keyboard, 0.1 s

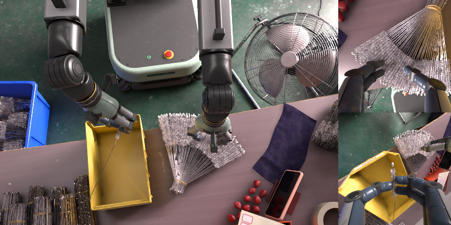R -124 828 228, 36 91 -22, 89 -40 -23, 2, tips 0 -11 129, 12 8 130, -12 8 130. L 112 935 223, 2 99 -13, -100 3 6, 42, tips 0 30 146, 12 -29 147, -12 -29 147. Camera 1717, 0 95 31, 100 0 0

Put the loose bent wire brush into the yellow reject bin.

R> f16 s2 i3 q1 x2 L> z5
